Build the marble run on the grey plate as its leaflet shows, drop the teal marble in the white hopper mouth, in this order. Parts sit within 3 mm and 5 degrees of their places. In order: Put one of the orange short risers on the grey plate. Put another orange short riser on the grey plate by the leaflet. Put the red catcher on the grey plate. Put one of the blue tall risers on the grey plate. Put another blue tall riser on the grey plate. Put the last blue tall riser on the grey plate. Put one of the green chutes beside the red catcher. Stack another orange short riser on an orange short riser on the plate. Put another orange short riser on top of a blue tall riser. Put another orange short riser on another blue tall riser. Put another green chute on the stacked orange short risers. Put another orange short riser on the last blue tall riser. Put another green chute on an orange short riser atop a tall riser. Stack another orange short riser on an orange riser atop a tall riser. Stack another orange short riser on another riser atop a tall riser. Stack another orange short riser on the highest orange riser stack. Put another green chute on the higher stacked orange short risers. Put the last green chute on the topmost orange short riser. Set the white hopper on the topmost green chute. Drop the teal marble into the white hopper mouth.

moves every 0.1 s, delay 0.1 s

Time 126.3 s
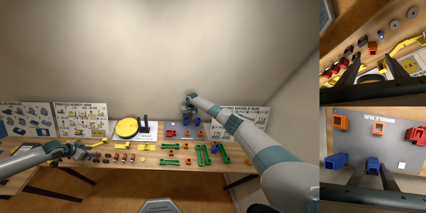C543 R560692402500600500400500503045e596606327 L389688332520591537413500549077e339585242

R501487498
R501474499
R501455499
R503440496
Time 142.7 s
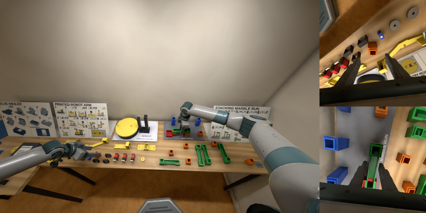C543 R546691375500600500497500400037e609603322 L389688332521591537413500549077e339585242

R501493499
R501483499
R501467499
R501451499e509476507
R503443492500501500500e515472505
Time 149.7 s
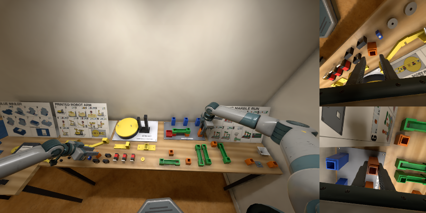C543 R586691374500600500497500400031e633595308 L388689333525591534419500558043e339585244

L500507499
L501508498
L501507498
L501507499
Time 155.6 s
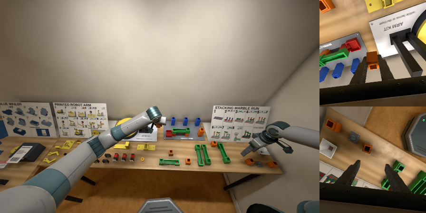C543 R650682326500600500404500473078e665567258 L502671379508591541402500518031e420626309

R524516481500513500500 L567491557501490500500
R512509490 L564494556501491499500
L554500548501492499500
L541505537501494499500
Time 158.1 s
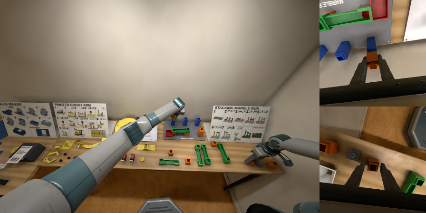C543 R657699319499600500401499487048e664571258 L531678404502591542400500504031e466612318

R499509499 L498508498
L498506498500500500500
hold
hold
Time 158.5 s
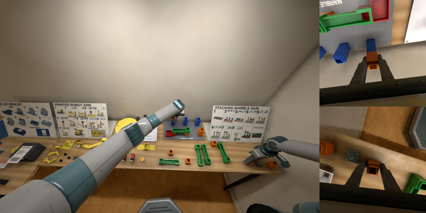C543 R657703320500600500401500487048e663574260 L531681404501590543400500503031e467613318

R499499499500500500460
R499498499500500500460
R499498499500500500468
hold
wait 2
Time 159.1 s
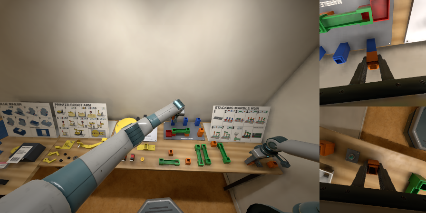C543 R657703320500600500401500487031e663574260 L531681404501591542400500503031e467613318

R499499499
hold
hold
L499499499
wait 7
R496487501 L499499499500500500514
R491475504500501499500
R474466513
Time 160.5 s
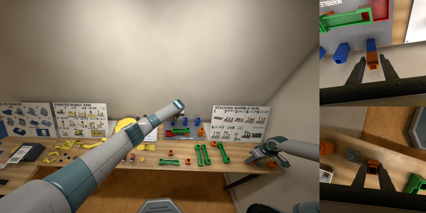C543 R657702320500600500401500487031e663574259 L531681404501591542400500503045e467612318

R456464522500502499500 L499496498
R439467531500502499500 L499487498
R431470537500503499500 L499474499
R427472539500503499500 L499455499
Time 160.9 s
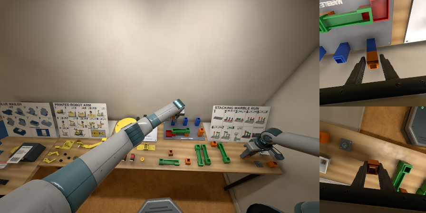C543 R644691327501600500401501489031e663572260 L531679404501591542400500503045e467612318

R426473540500504499500 L497440495
R426473539500503498500 L491434482
R425473539500503498500e477524549 L484438467e468500507
R426473540500503498500 L475459449500499500500e459515499
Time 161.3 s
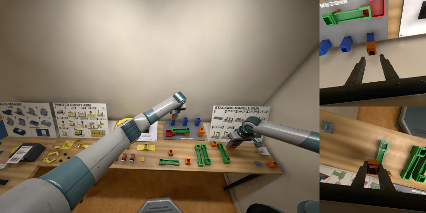C543 R622684339502600500400502493031e659578270 L530662402501590543400500503045e463610320

R427473544501504499500 L469480436
R432473548500504499500 L465500427499498500500
R438472554500503499500 L464510424499498500533
R448471562500503498500 L464516422
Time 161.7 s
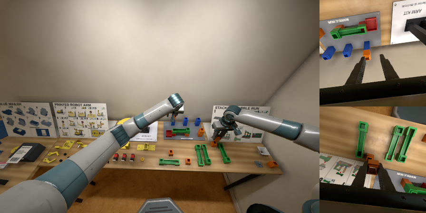C543 R600676353504600500400504496031e651585286 L522655384501590543400501502046e449617319

R457471569501503498500 L464518422499498501500e461537469
R470472575501503498500 L464518422499498501500
R481473579501503498500 L464518423499498501500
R490481581501503498500e446494554 L464519424
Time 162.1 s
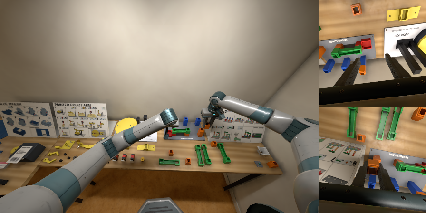C543 R588668374505600499400505500031e637589305 L511660361501590543400501500078e436629309

R494491578501503498500e443494551 L466521427499498500500
R497508561 L471523439
R499520542502502499500 L478523453
R501521521502501499500 L487517470
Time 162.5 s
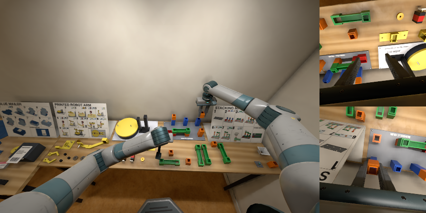C543 R586666397506600498400506503031e621587320 L502667340500590543400501499078e426639297

L493510483
hold
hold
hold
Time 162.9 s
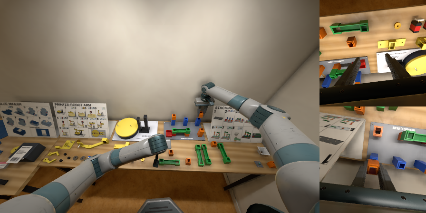C543 R586670401507600500400507503031e616589323 L499670335500590543400501499078e422642292

hold
R499499499
hold
R499503499
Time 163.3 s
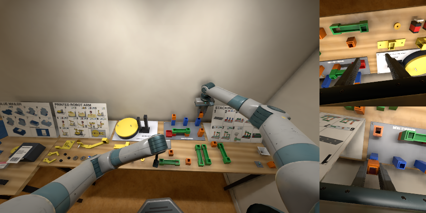C543 R586671401507600500400507503031e616590323 L499670335500591542400500498078e422642292

R499509500
R499516500
R499520500500500499500
R499519499
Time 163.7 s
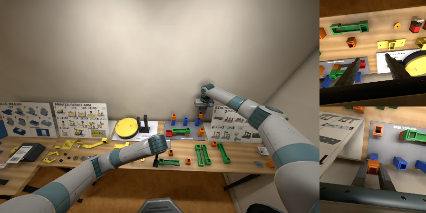C543 R586674401507600500400507503031e615591323 L499670335500591542400500498078e422642292

R499516498
R499512498
R499509498
R499507499
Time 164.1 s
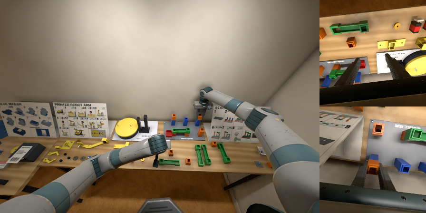C543 R586679401507600500400507503031e613593323 L499670335500591542400500498078e422642292

hold
hold
hold
R499499499500500500514
hold
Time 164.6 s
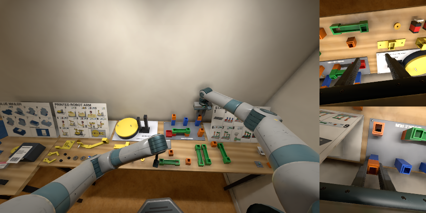C543 R586681401507600500400507503031e612594324 L499670335500591542400500498078e422642292

hold
hold
hold
hold
R500496498
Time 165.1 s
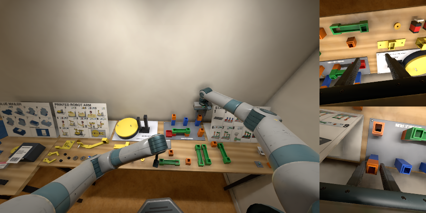C543 R586681401507600500400507503045e612594324 L499670335500591542400500498078e422642292

R500485499
R499471497
R495452491
R491441479e524475494
